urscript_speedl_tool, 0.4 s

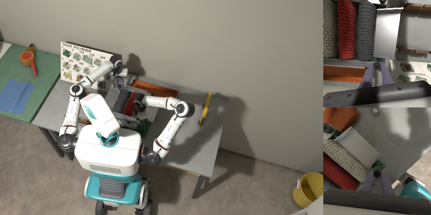R -94 1680 923, 1 100 0, 30 0 -95, 25. L -257 1679 1206, 0 100 -1, -100 0 7, 25. Base. Camera 1832, 2 85 52, 100 -2 0

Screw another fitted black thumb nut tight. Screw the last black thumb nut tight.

speedl(in_tool([0.000, 0.000, 0.000, 0.00, 0.00, 0.00]), a=5) # right
rq_move(183) # right
speedl(in_tool([0.000, 0.000, 0.000, 0.00, 0.00, 0.00]), a=5) # left
rq_move(183) # left
set_base([0.000, 0.000, 0.000])
